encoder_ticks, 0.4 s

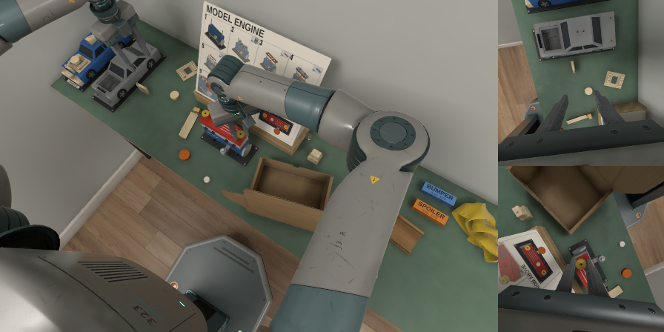R joints 89 5 -100 92 -92 80 -142, 551 90 993, 0 0 -100, -76 65 0, 24. L joints 84 65 -86 88 -92 89 -71, 607 515 1042, 0 0 -100, 100 -8 0, 64. Torso joints 815. Base. Camera 270 -159 1698, 27 23 -94, 50 -86 -7
3057,2100,909,3094,1004,2957,433,24,3008,2790,1072,3051,997,3057,1235,64,815,0,0,2048

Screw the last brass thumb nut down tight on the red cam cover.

3063,2100,914,3097,1005,2963,1080,17,3015,2790,1074,3051,1000,3065,1235,64,808,0,0,2048
